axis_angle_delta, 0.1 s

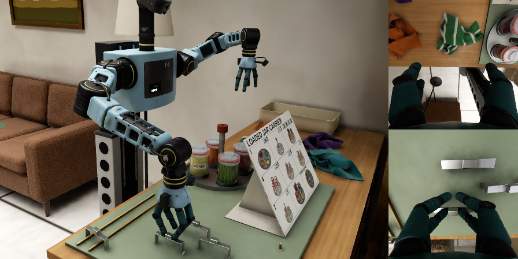R 515 -474 61, 0 0 -100, 100 -3 0, 6, tips 19 -10 131, 19 12 131, -19 18 131, -19 -19 131. L 363 324 310, 0 0 -100, 0 -100 0, 112, tips 19 66 131, 19 -66 131, -19 -66 131, -19 66 131. Base. Camera 973 -1160 611, -48 82 -31, 86 52 3

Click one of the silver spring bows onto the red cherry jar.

right position: 0.0 0.0 0.0; gripper: 0.0; thumb: 0.0 0.5 0.0; index: 0.0 -0.5 0.0; middle: 0.0 0.0 -0.1; ring: 0.0 0.0 0.0
left position: 0.0 0.0 0.0
base: 0.0 0.0 0.0
